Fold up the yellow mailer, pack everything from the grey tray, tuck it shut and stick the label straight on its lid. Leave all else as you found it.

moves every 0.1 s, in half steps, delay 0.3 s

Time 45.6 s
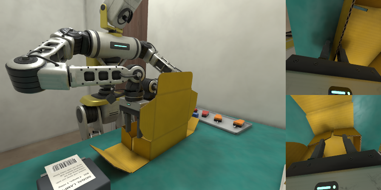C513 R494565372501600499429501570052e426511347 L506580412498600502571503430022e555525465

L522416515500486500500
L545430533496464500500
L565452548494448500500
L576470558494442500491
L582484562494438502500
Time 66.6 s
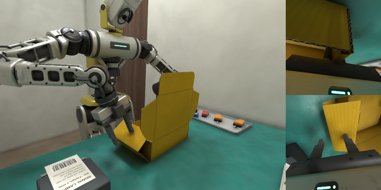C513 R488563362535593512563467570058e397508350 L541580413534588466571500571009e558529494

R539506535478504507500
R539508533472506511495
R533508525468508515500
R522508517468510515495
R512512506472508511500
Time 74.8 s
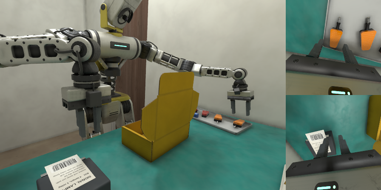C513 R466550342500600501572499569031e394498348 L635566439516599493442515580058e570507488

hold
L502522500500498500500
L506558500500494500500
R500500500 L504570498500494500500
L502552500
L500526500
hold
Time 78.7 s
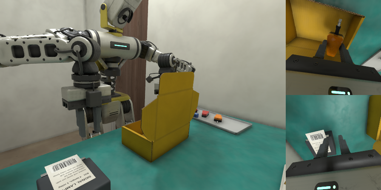C513 R466550342500600501572499569031e394498348 L526553400507600494570499571038e562511462

L481608476498500502500
L498592496
L502556500
L502524502
hold
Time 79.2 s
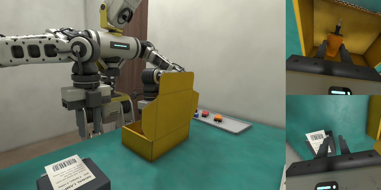C513 R466550342500600501572499569031e394498348 L512571383507600494571500571038e547518448

hold
hold
L500504502502500498510
hold
L500502500
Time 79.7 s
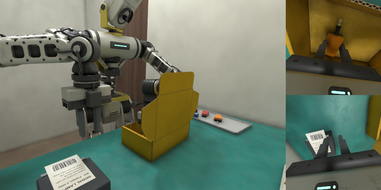C513 R466550342500600501572499569031e394498348 L512578383506600493571501571038e546522449

hold
L500486498e508488496
L502458500
L504428502
L508402510
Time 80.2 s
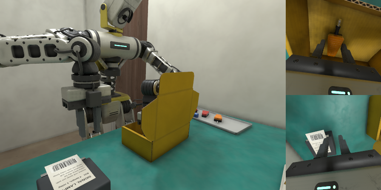C513 R466550342500600501572499569031e394498348 L512578383507600494571500571048e545522449

L523400529
L548426559
L568456582
L577478594e565486598
L579490598502506502500
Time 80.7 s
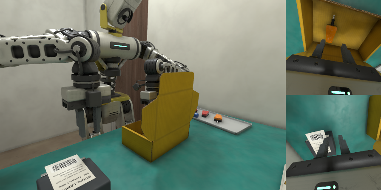C513 R466550341500600501572499569031e394498348 L516557387507600493571500571048e551514449

L579498600502518502500
L579502598504532500500
L583502594504540500500
L586502590506544500500
L590500586506546500500
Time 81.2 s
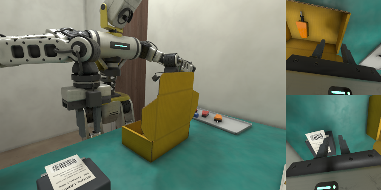C513 R466550342500600501572499569031e394498348 L536552412505600493577500564048e567510475

L596500579504548502500
L602500571504548502500
L606500565504548500510
L608500557504548500500
L613502551504546500500
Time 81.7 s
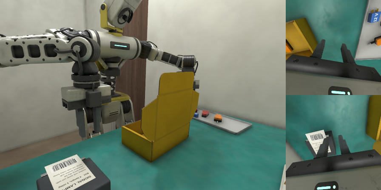C513 R466550342500600501572499569031e394498348 L561553435502600495596499527048e571501506

L617502545504546500500
L615508543504548500500
L615516541504548498500e506494490
L607534537504548498500
L593562532504548498500
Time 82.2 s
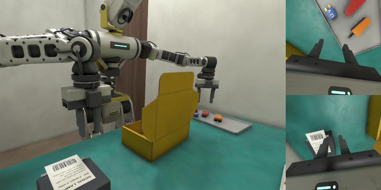C513 R466550342500600501572499569031e394498348 L591553449500600497599500485058e569495519

L565568522502540500500
L530542511
L506512502502506498500
hold
hold
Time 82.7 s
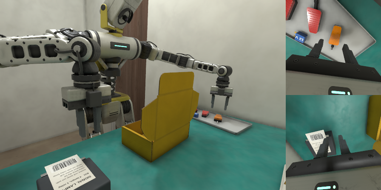C513 R466550342500600501572499569031e394498348 L615565457499600500586501448058e571497513

hold
L504536502500498500500
L508566504
L506564506500498500500
L502540502
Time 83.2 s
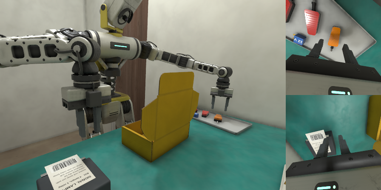C513 R466550342500600501572499569031e394498348 L615566457500600500585500448058e571498513

L500520500
hold
L500500500
L500498500500500500464
hold
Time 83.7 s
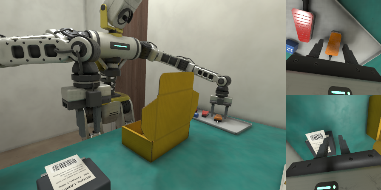C513 R466550342500600501572499569031e394498348 L616578458500600500586500449058e570503510

L500500500
hold
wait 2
L494448498500496500500
L482398492500492500500
L458386485500476500500
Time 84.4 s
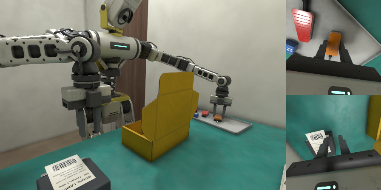C513 R466550342500600501572499569031e394498348 L616578458500600500586500449036e570503510

L431408476500458500500e497462532
L407438466500450500500
L389464461500450502500
L381484457500450502500
L381494455498448502500
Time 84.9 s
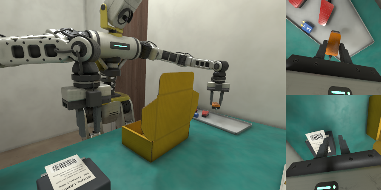C513 R466550342500600501572499569031e394498348 L605556454501600500595499469036e570495516

L381500453498448502500
L381500449500448502500
L384500443500448502500
L388500437500450500500
L392500431500450500500e505534406
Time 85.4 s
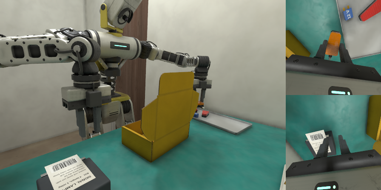C513 R466550342500600501572499569031e394498348 L573553442500600500599500515036e570496516

L398500425500448500500e501530396
L404500419498450500500
L408500414498456500500
L410504412500472502500
L412512412
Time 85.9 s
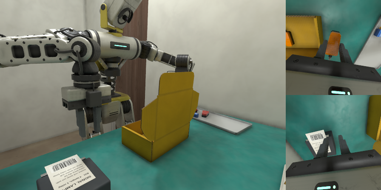C513 R466550342500600501572499569031e394498348 L544553425500600501581499558036e572505494

L420534418498498500500
L432560430
L457590455
L481608480e472538495
L498588496
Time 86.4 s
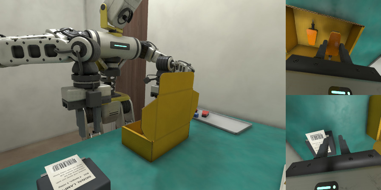C513 R466550342500600501572499569031e394498348 L521558402500600501570499571036e562513464

L502552502
L502522502
hold
hold
hold
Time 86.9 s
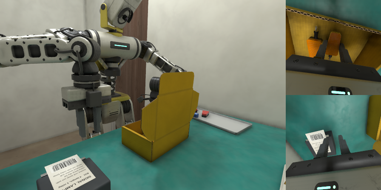C513 R466550342500600501572499569031e394498348 L517578398500600500570500571036e554521460

L500500500500500500513
hold
hold
hold
L500496500
L500470500
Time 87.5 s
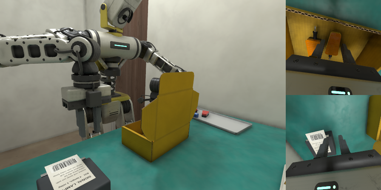C513 R466550342500600501572499569031e394498348 L517578398500600500570500571049e554521460

L500440502
L506412506
L516398514
L541414541
L566444568e552466571
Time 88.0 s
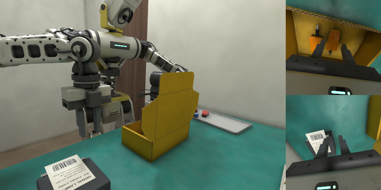C513 R466550342500600501572499569031e394498348 L517569398500600500570500571049e556519459

L580472584
L584486586502504500500
L584498588502522500500
L586500588502542500500
L588502588502550500500
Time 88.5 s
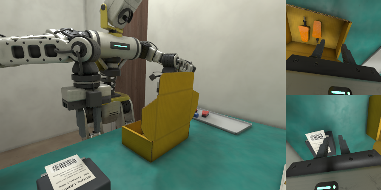C513 R466550342500600501572499569031e394498348 L532553413500600499571500571049e566510472

L588500586500552500500
L590500584500552500500
L590500584502552500510
L592500582502552500500
L592500580502554500500
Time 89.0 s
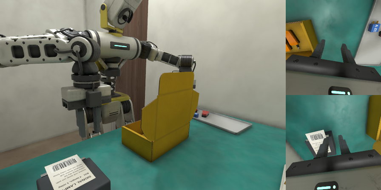C513 R466550342500600501572499569031e394498348 L556553436500600499592500538049e572502504

L594502578500554500500
L594506578500554500500
L594514578500552500500
L590526576500552500500
L578550566500554498500
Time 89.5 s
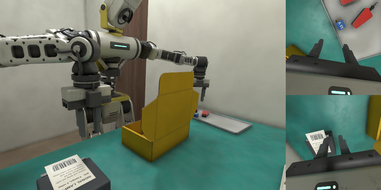C513 R466550342500600501572499569031e394498348 L581553457499600500600501491059e566492526

L561570552500550498500
L535552529502532498500
L512520510
hold
L498500498500500500500
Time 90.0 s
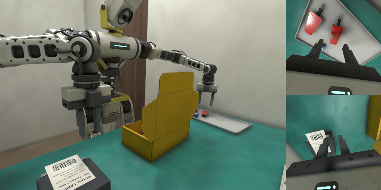C513 R466550342500600501572499569031e394498348 L601565474499600500585500448059e563490533

hold
L500506500
L504536502500498500500
L506564504500496500500
L504562504e508514484
L502540502
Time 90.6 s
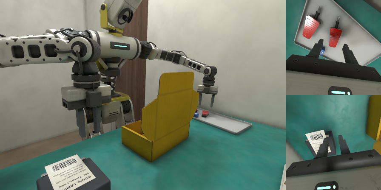C513 R466550342500600501572499569031e394498348 L602566474500600500584500446059e563491532

L500518498
L500506500
hold
L500498500500500500464
hold
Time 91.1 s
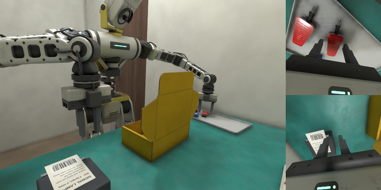C513 R466550342500600501572499569031e394498348 L603578475500600500585500447059e565494529

L500500500
hold
hold
hold
L494448496500494500500
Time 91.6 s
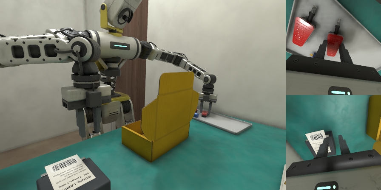C513 R466550342500600501572499569031e394498348 L603578475500600500585500447036e565494529

L486400488500486500500
L467386471500470500500
L445408453500454500500
L426438438500446500500
L412464426500444500500
L404484421500444500500
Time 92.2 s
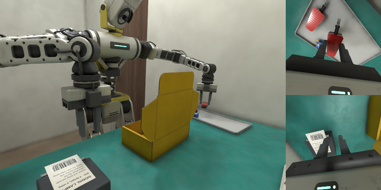C513 R466550342500600501572499569031e394498348 L598559471500600500592500462036e563489532

L402494419500442500500
L406498416498442500500e526528433
L408500414498444502500
L410500412500444502500
L412500412500442500500
